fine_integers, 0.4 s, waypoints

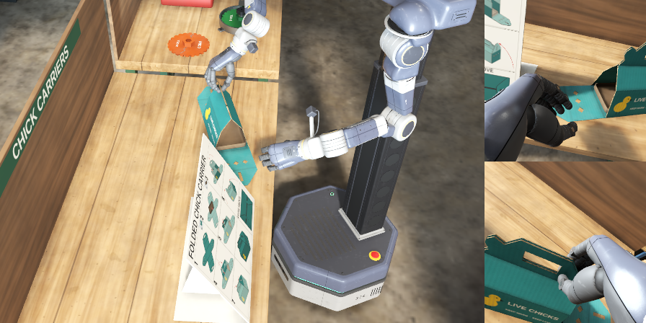R 469 -149 1014, 5 20 -98, 97 -23 1, 0, tips 15 44 120, 21 57 123, 4 59 123, -12 75 121, -28 63 109. L 415 131 962, -2 -71 -71, -100 3 0, 21, tips 15 -29 124, 21 -64 126, 4 -65 125, -12 -65 121, -27 -67 109. Base. Camera 1032 1292 2199, -29 -65 -70, -92 38 3
46881,-14948,101405,-23553,-18623,-2567,0,1523,4392,11989,2076,5743,12308,411,5903,12261,-1238,7465,12146,-2784,6253,10947,41504,13053,96167,17303,-17787,7170,2101,1528,-2872,12426,2111,-6448,12559,362,-6498,12500,-1226,-6515,12129,-2738,-6698,10897,0,0,0

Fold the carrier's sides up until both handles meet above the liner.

46841,-14922,101028,-23549,-18596,-2540,0,1723,5495,11588,2053,4684,11981,409,5510,12168,-1237,6927,12085,-2735,6011,10848,41265,14840,90410,17658,-17507,7322,2115,1512,-2840,12439,2109,-6377,12544,359,-6496,12500,-1224,-6519,12126,-2799,-6672,10899,-2,-1,1
